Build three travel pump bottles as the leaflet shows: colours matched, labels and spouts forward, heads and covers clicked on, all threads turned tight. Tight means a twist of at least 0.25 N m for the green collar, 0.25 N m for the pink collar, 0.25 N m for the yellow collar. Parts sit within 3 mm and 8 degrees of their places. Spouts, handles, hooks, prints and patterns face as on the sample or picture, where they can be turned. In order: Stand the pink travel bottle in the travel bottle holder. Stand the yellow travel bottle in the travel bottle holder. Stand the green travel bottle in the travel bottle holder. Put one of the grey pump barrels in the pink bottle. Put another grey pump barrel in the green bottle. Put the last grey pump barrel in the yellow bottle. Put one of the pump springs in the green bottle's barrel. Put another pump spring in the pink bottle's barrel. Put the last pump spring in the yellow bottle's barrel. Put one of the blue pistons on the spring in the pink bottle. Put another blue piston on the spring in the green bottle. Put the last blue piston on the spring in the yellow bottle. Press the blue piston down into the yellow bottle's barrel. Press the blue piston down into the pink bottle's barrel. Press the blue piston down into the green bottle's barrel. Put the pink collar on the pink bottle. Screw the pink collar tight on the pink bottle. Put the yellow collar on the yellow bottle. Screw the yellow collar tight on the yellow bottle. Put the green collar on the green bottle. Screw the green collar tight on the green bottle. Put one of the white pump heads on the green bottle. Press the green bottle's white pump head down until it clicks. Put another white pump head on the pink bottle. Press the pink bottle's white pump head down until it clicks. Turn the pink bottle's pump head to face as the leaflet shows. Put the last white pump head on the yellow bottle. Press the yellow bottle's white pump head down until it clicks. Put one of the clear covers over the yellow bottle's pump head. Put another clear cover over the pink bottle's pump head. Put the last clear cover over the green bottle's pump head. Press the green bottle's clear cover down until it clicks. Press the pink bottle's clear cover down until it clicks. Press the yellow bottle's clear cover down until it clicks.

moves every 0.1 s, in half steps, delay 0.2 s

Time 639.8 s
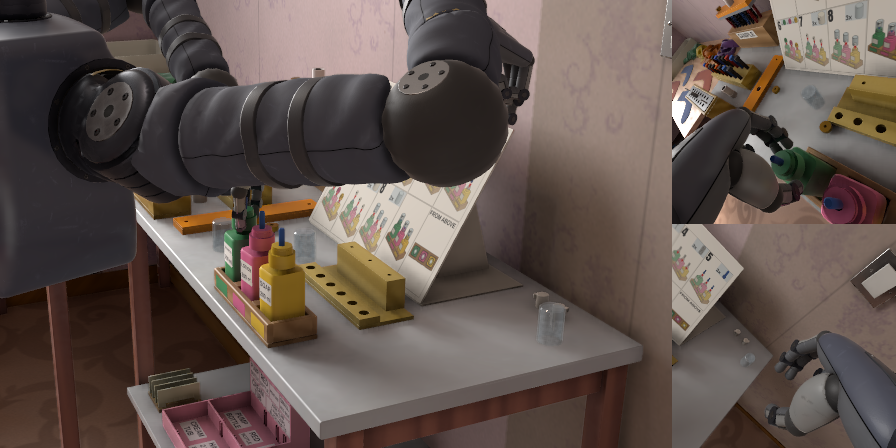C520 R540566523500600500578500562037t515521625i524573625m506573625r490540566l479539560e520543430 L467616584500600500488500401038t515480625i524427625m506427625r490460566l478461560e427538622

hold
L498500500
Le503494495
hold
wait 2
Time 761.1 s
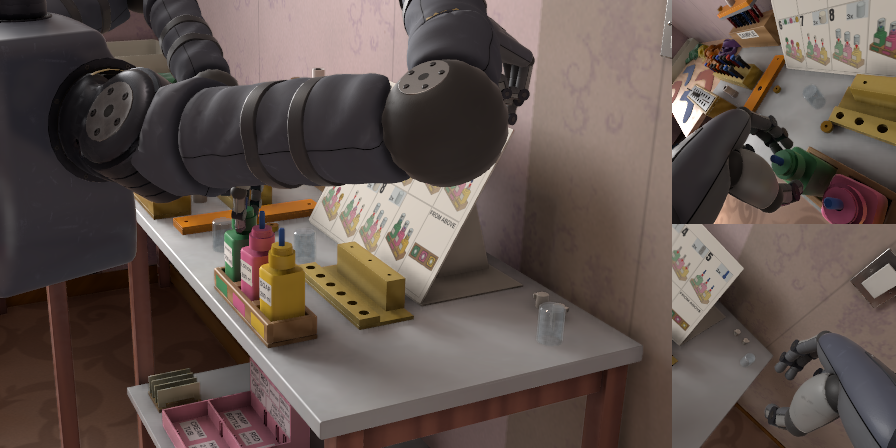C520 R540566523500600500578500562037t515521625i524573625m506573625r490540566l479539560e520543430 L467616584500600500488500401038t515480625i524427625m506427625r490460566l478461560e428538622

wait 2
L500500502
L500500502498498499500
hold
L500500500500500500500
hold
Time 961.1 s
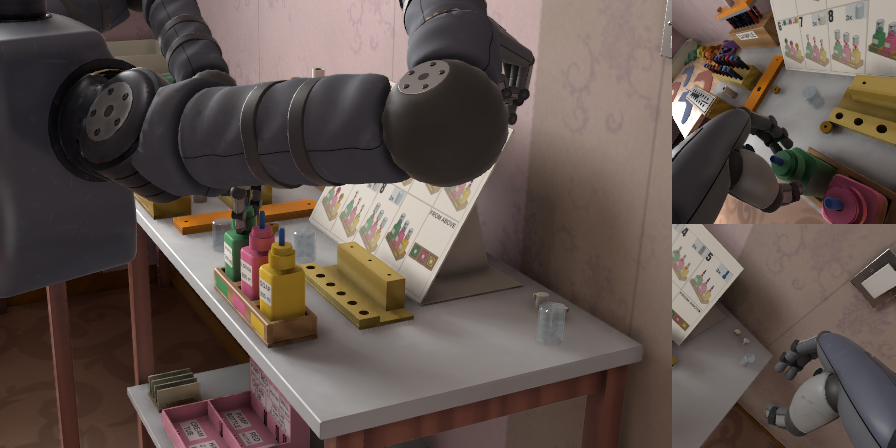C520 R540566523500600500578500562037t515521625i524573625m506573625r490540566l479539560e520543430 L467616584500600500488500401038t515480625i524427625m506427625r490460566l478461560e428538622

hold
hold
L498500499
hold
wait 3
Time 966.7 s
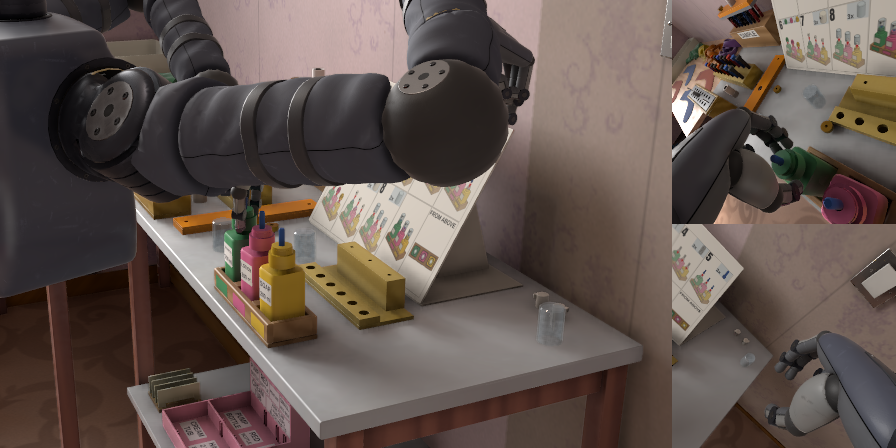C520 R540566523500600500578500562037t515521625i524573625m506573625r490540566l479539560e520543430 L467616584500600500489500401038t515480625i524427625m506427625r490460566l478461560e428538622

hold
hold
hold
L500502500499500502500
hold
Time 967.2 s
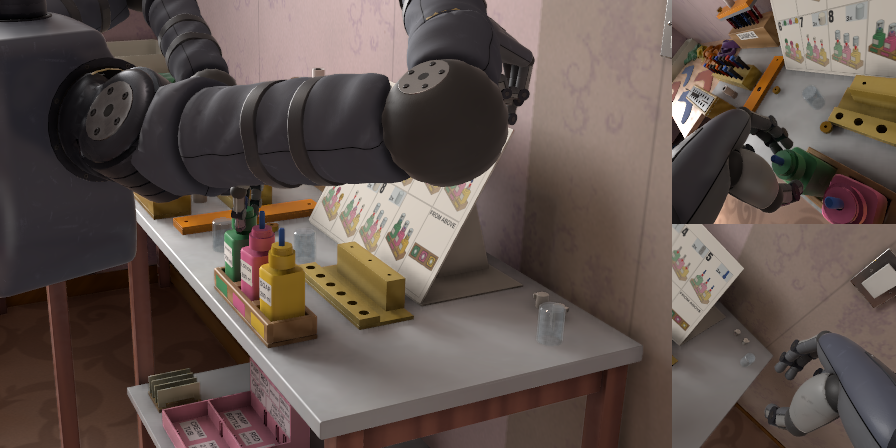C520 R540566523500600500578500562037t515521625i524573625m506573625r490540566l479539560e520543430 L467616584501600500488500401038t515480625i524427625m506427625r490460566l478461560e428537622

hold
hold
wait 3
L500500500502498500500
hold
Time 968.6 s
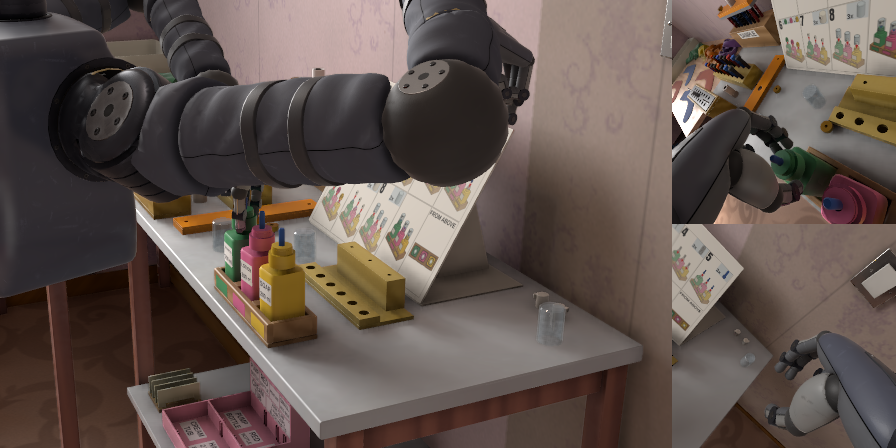C520 R540566523500600500578500562037t515521625i524573625m506573625r490540566l479539560e520543430 L467616584500600500489500401038t515480625i524427625m506427625r490460566l478461560e428538622

L500500500
hold
hold
hold
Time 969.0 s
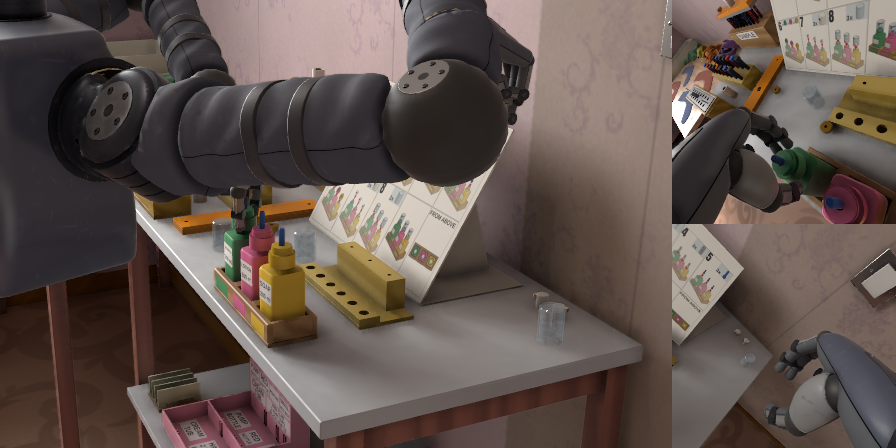C520 R540566523500600500578500562037t515521625i524573625m506573625r490540566l479539560e520543430 L467616584501600500488500401038t515480625i524427625m506427625r490460566l478461560e427538622

hold
hold
L500500500500500502500
hold
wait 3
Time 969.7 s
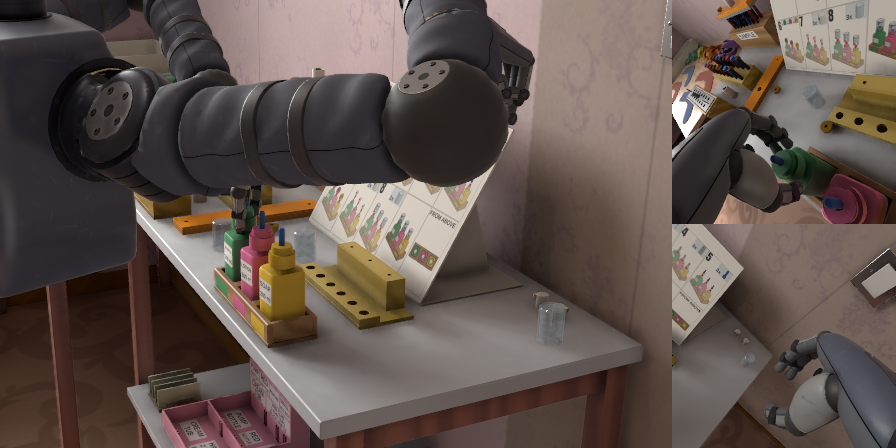C520 R540566523500600500578500562037t515521625i524573625m506573625r490540566l479539560e520543430 L467616584500600500488500401038t515480625i524427625m506427625r490460566l478461560e428538622

L500500500
L500502500498498500500
hold
L500500500
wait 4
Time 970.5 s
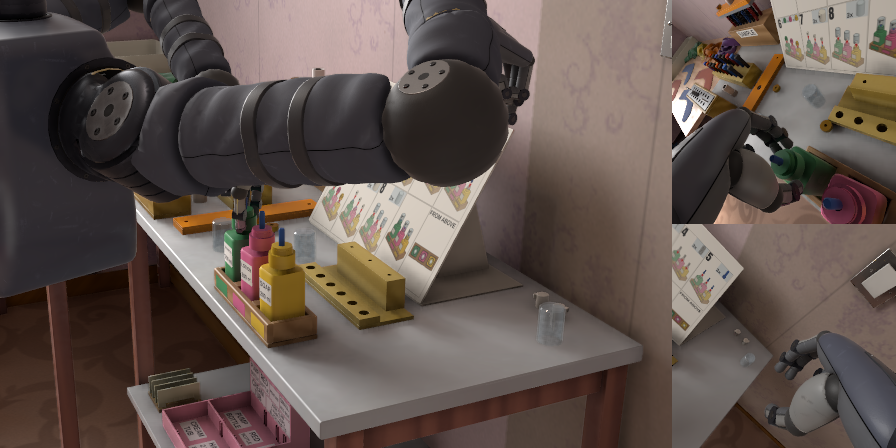C520 R540566523500600500578500562037t515521625i524573625m506573625r490540566l479539560e520543430 L467616584499600499489499401038t515480625i524427625m506427625r490460566l478461560e428538622

L500498500502502500500
hold
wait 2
L498500500500500498500
hold
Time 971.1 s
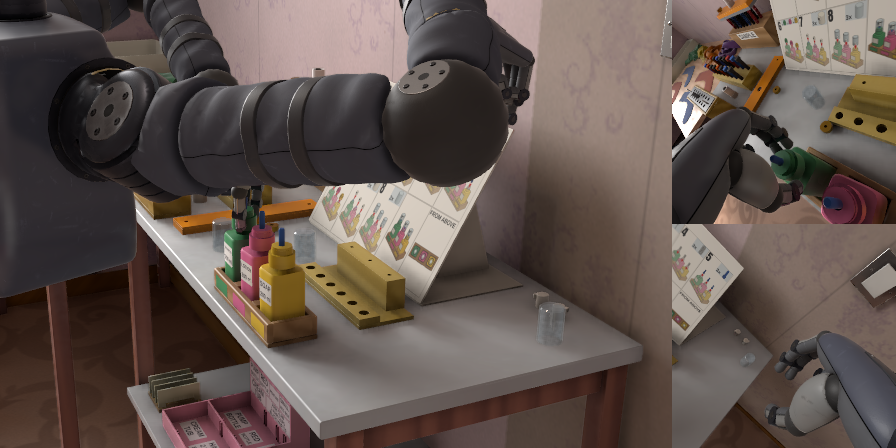C520 R540566523500600500578500562037t515521625i524573625m506573625r490540566l479539560e520543430 L467616584500600500488500401038t515480625i524427625m506427625r490460566l478461560e428538622

hold
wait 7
L500502500
hold
L500500500500498502500
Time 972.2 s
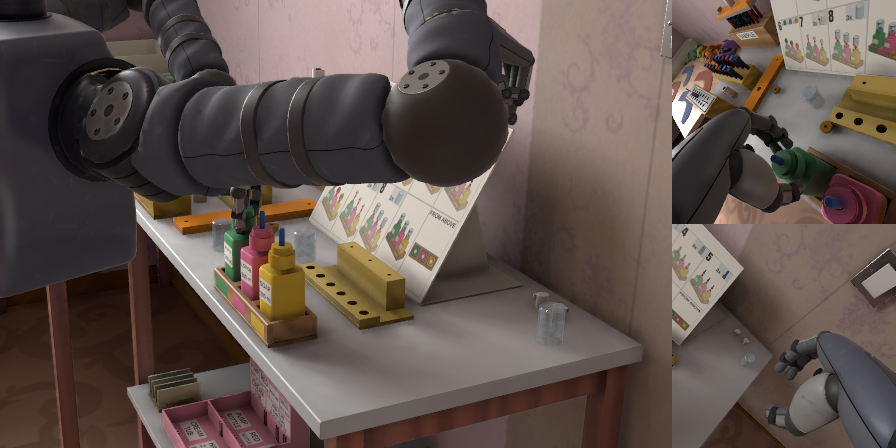C520 R540566523500600500578500562037t515521625i524573625m506573625r490540566l479539560e520543430 L467616584500600500488500401038t515480625i524427625m506427625r490460566l478461560e428538622

hold
hold
hold
hold
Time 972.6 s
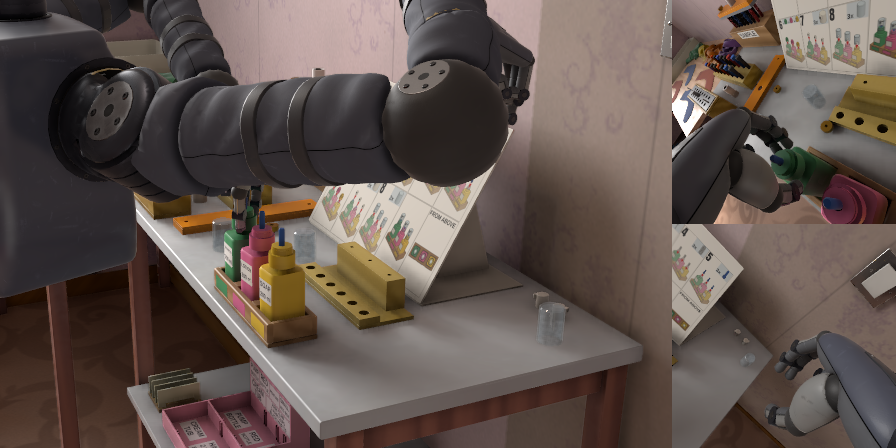C520 R540566523500600500578500562037t515521625i524573625m506573625r490540566l479539560e520543430 L467616584500600500489500401038t515480625i524427625m506427625r490460566l478461560e428538622

hold
hold
L500500500500502498500
hold
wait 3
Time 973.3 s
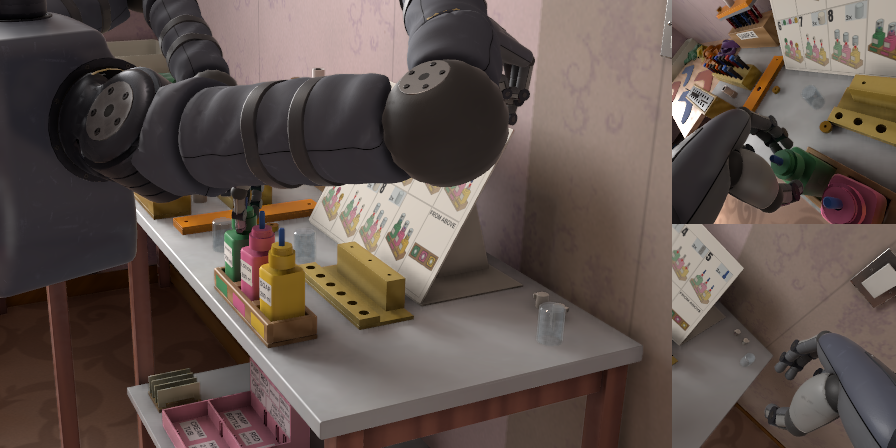C520 R540566523500600500578500562037t515521625i524573625m506573625r490540566l479539560e520543430 L467616584500600500488500401038t515480625i524427625m506427625r490460566l478461560e428538622

L498498500
hold
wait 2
L500500500499500502500
hold
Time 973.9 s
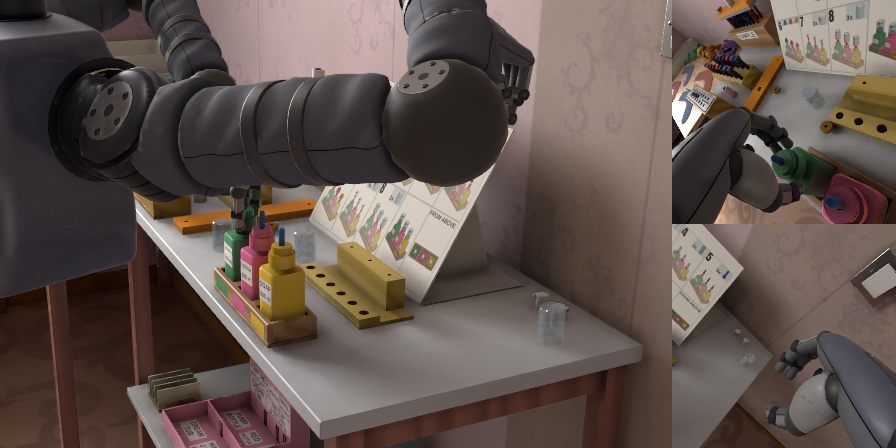C520 R540566523500600500578500562037t515521625i524573625m506573625r490540566l479539560e520543430 L467616584500600500488500401038t515480625i524427625m506427625r490460566l478461560e427538622

hold
L500502500
hold
hold
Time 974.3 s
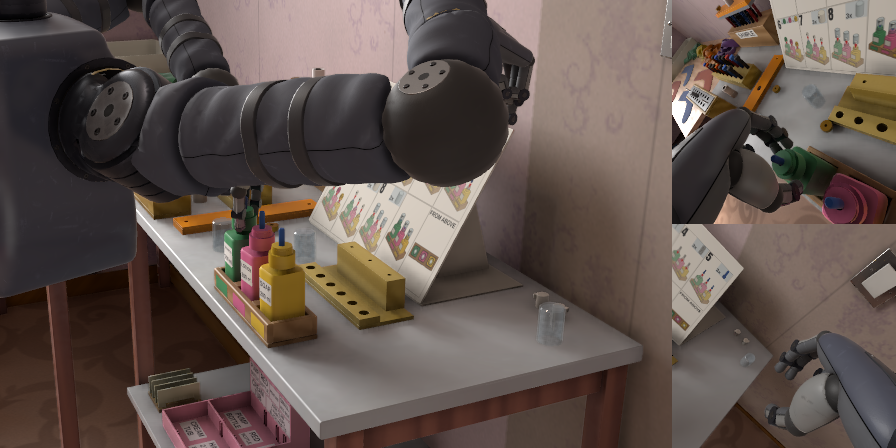C520 R540566523500600500578500562037t515521625i524573625m506573625r490540566l479539560e520543430 L467616584499600499488499401038t515480625i524427625m506427625r490460566l478461560e427538622

hold
hold
L500498500500498500500
hold
L500498500502500500500
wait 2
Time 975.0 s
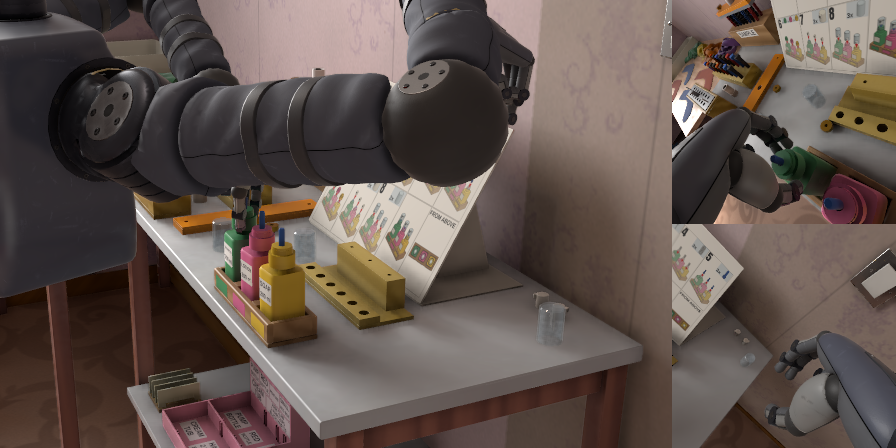C520 R540566523500600500578500562037t515521625i524573625m506573625r490540566l479539560e520543430 L467616584499600499489499401038t515480625i524427625m506427625r490460566l478461560e428538622

hold
hold
L500502500500500498500
hold
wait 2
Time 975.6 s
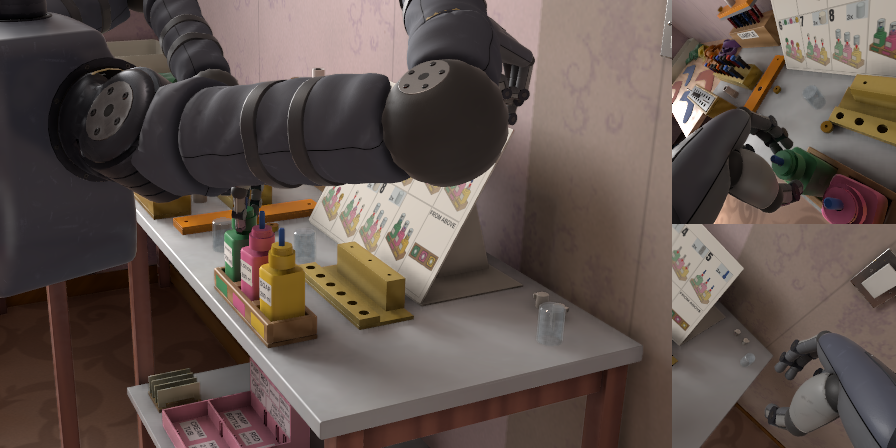C520 R540566523500600500578500562037t515521625i524573625m506573625r490540566l479539560e520543430 L467616584500600500489500401038t515480625i524427625m506427625r490460566l478461560e428538622

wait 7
L498498500
L498498500499502502500
hold
L500500500500500500500
hold
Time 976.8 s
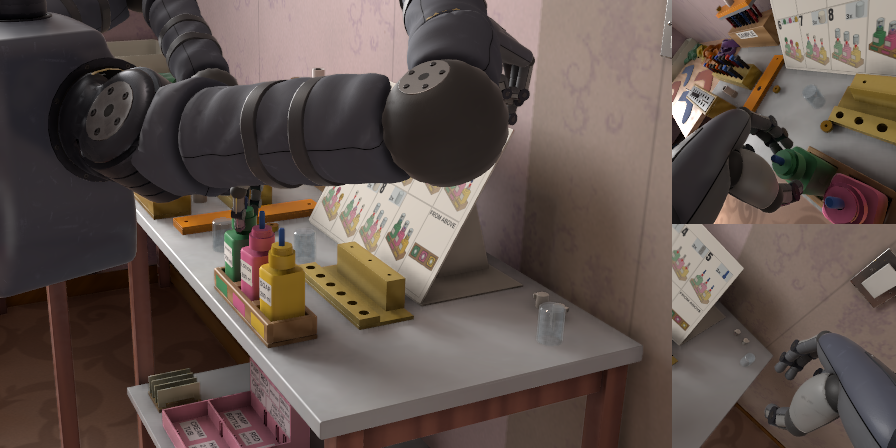C520 R540566523500600500578500562037t515521625i524573625m506573625r490540566l479539560e520543430 L467616584499600499488499401038t515480625i524427625m506427625r490460566l478461560e427538622

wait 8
L502502500
L501502498501500498500
hold
hold
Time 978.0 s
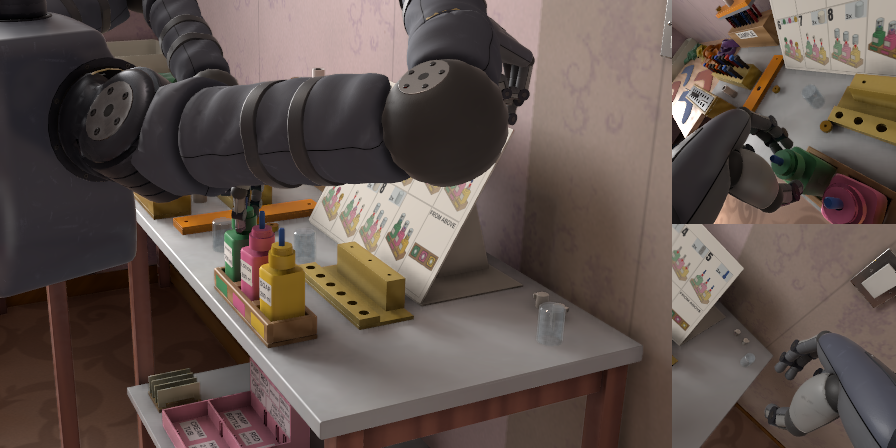C520 R540566523500600500578500562037t515521625i524573625m506573625r490540566l479539560e520543430 L467616584500600500488500401038t515480625i524427625m506427625r490460566l478461560e428538622

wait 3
L499498502
L499498502499498502500
hold
L500500502500500500500
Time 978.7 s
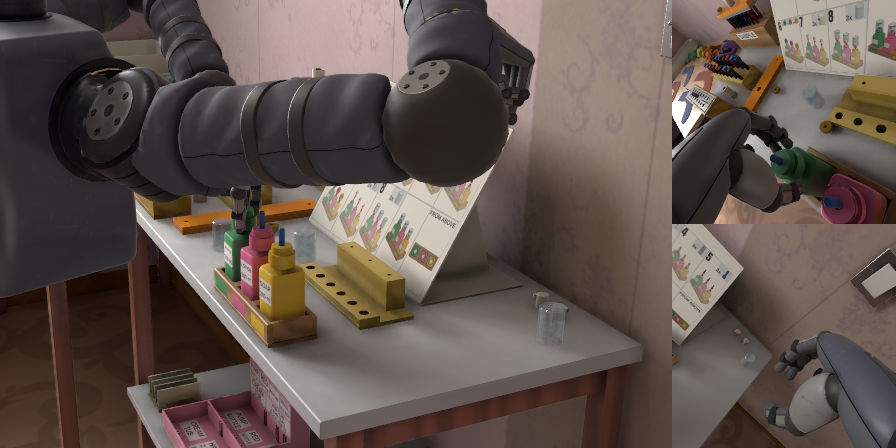C520 R540566523500600500578500562037t515521625i524573625m506573625r490540566l479539560e520543430 L467616584500600500488500401038t515480625i524427625m506427625r490460566l478461560e428538622

hold
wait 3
L500500498
hold
hold
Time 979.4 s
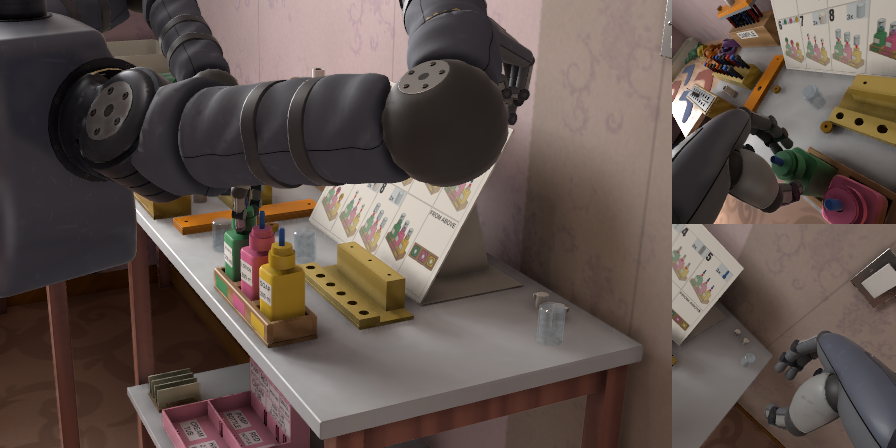C520 R540566523500600500578500562037t515521625i524573625m506573625r490540566l479539560e520543430 L467616584500600500489500401038t515480625i524427625m506427625r490460566l478461560e427538622

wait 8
L498500500502502500500
hold
hold
hold
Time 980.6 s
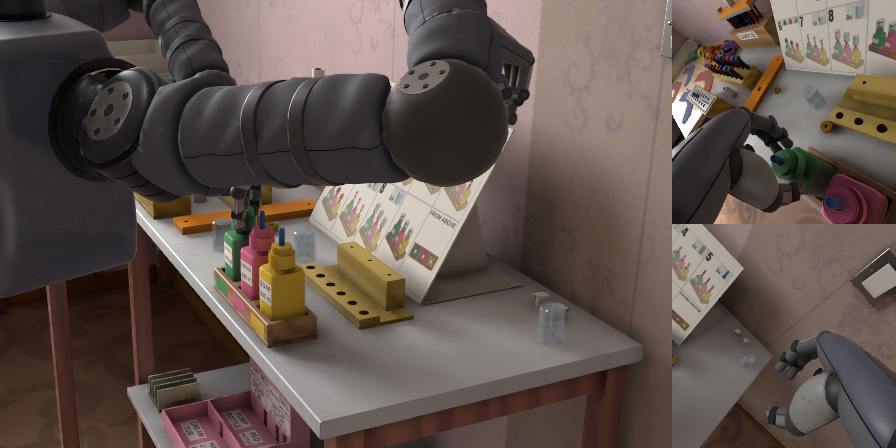C520 R540566523500600500578500562037t515521625i524573625m506573625r490540566l479539560e520543430 L467616584500600501488501401038t515480625i524427625m506427625r490460566l478461560e428538622

hold
hold
L500500500498498500500
hold
L502500500
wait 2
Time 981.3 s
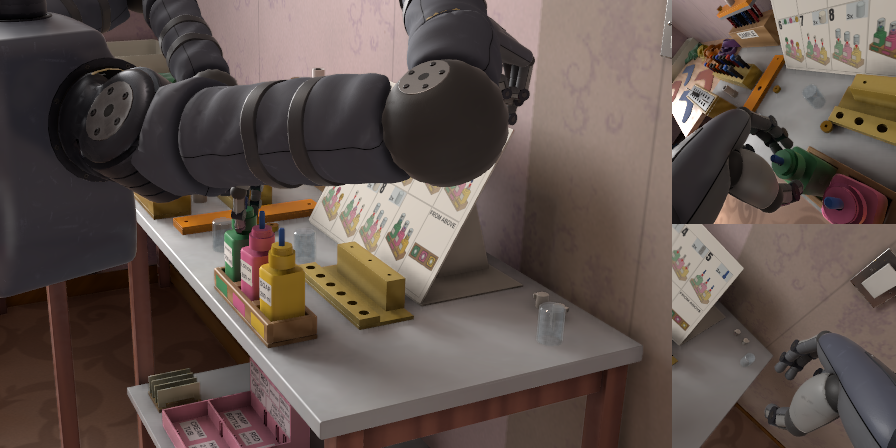C520 R540566523500600500578500562037t515521625i524573625m506573625r490540566l479539560e520543430 L467616584500600500489500401038t515480625i524427625m506427625r490460566l478461560e428538622

hold
hold
L498498500
hold
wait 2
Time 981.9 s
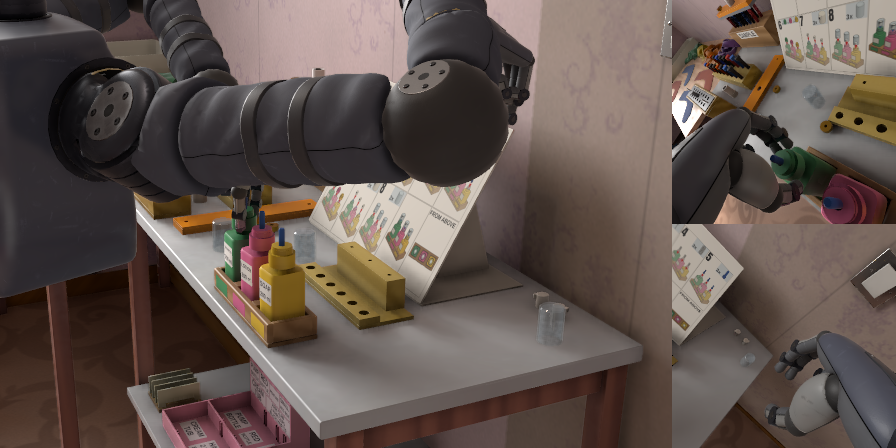C520 R540566523500600500578500562037t515521625i524573625m506573625r490540566l479539560e520543430 L467616584500600500489500401038t515480625i524427625m506427625r490460566l478461560e428538622

hold
hold
hold
L498502500
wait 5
L502498500
L502498500500502500500
hold
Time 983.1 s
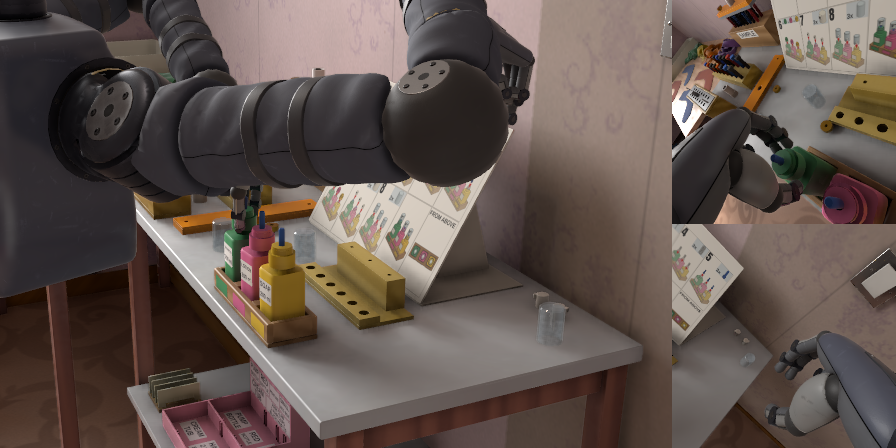C520 R540566523500600500578500562037t515521625i524573625m506573625r490540566l479539560e520543430 L467616584500600500489500401038t515480625i524427625m506427625r490460566l478461560e428538622

hold
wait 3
L498502500500498500500
hold
hold
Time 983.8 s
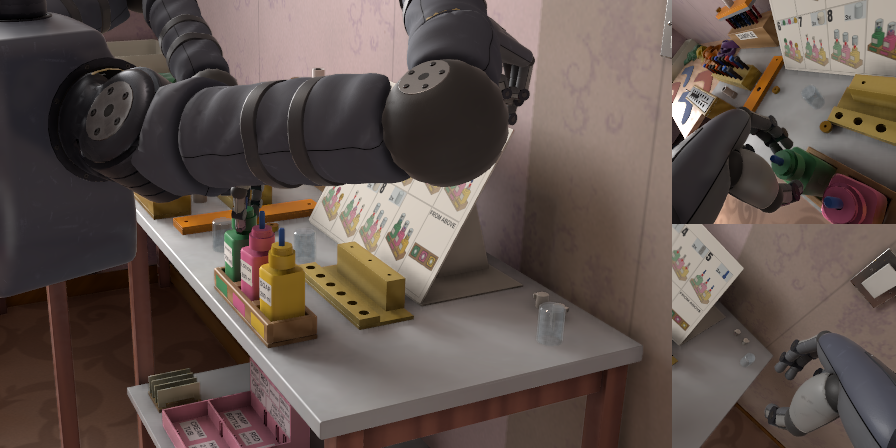C520 R540566523500600500578500562037t515521625i524573625m506573625r490540566l479539560e520543430 L467616584500600500488500401038t515480625i524427625m506427625r490460566l478461560e428538622

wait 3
L500498500
hold
hold
L500500500502500500500
hold
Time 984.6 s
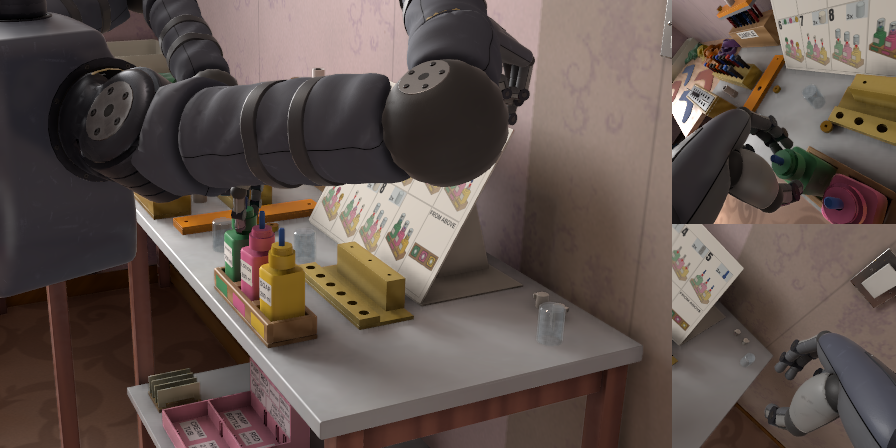C520 R540566523500600500578500562037t515521625i524573625m506573625r490540566l479539560e520543430 L467616584500600500489500401038t515480625i524427625m506427625r490460566l478461560e428538622

hold
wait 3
L500500500498502500500
hold
hold
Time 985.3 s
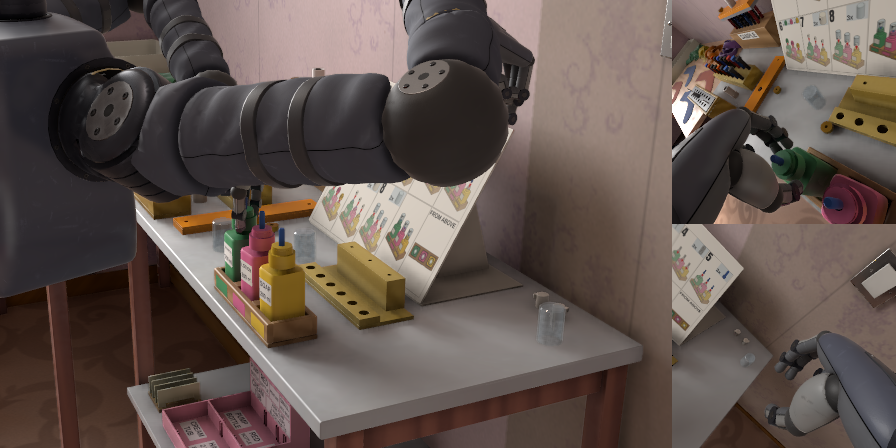C520 R540566523500600500578500562037t515521625i524573625m506573625r490540566l479539560e520543430 L467616584500600501489501401038t515480625i524427625m506427625r490460566l478461560e428538622

L500500500
hold
L500500500500498500500
hold
hold
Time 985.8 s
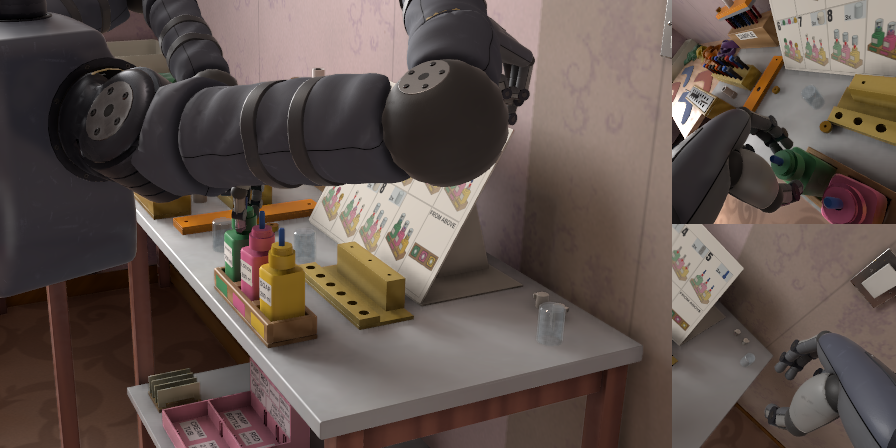C520 R540566523500600500578500562037t515521625i524573625m506573625r490540566l479539560e520543430 L467616584500600500488500401038t515480625i524427625m506427625r490460566l478461560e428538622

hold
hold
hold
L498500500
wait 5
L500498500
L500498500501500498500
hold
L500500500500500500500
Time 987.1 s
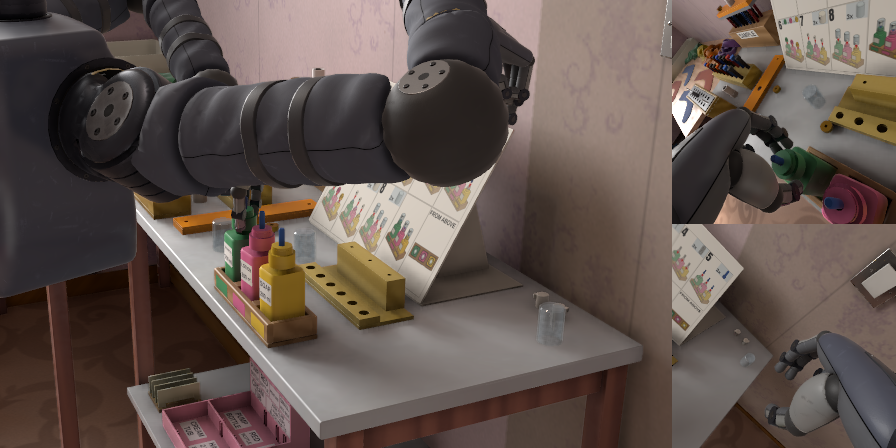C520 R540566523500600500578500562037t515521625i524573625m506573625r490540566l479539560e520543430 L467616584500600500489500401038t515480625i524427625m506427625r490460566l478461560e428538622

hold
hold
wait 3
L500502500499500502500
hold
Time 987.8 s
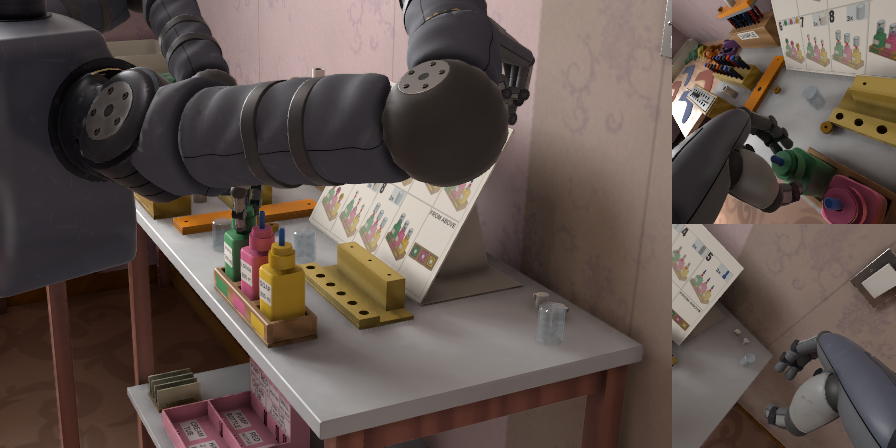C520 R540566523500600500578500562037t515521625i524573625m506573625r490540566l479539560e520543430 L467616584501600500489500401038t515480625i524427625m506427625r490460566l478461560e428538622

L500500500500500500500
hold
hold
hold
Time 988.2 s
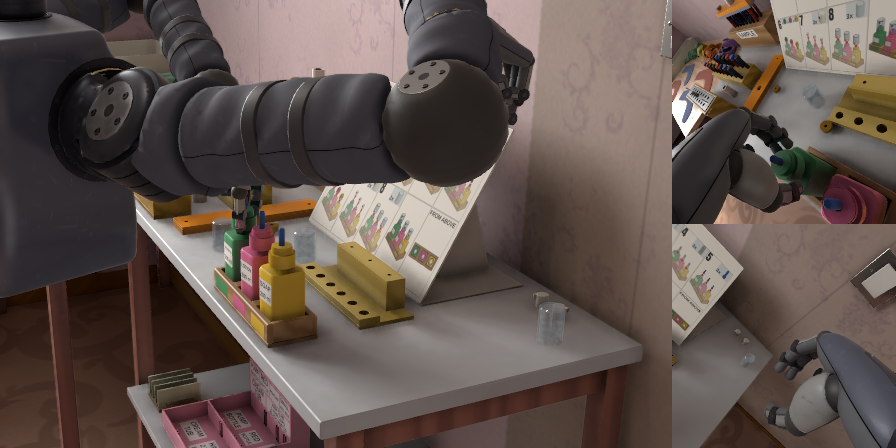C520 R540566523500600500578500562037t515521625i524573625m506573625r490540566l479539560e520543430 L467616584500600500489500401038t515480625i524427625m506427625r490460566l478461560e428538622

hold
hold
L498500499
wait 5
L500498500500502500500
L500498502
